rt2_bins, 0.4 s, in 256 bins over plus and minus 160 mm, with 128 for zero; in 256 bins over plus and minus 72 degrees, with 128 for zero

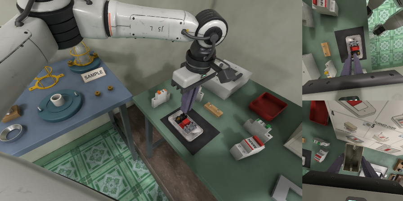R 393 -384 154, 0 0 -100, -44 -90 0, 65. L 476 24 75, 0 0 -100, -82 57 0, 9. Base. Head 21 48. Camera 144 28 456, 63 23 -74, 35 -94 0

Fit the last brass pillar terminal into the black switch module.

0 128 128 128 128 128 128 135 128 128 125 128 128 128 255 128 128 128 128 128
